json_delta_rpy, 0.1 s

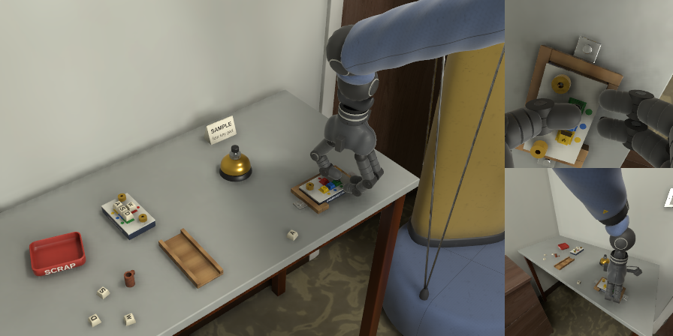R 288 -538 24, -2 -1 -100, 65 76 -2, 15, tips 0 -18 153, 15 19 160, -15 19 160. Camera 1293 -825 919, -77 7 -64, 9 100 0

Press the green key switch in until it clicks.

{"arm": {"grip": 0.13, "thumb": {"thumb_x": 0.0, "thumb_y": 0.1, "thumb_z": 1.2}}}
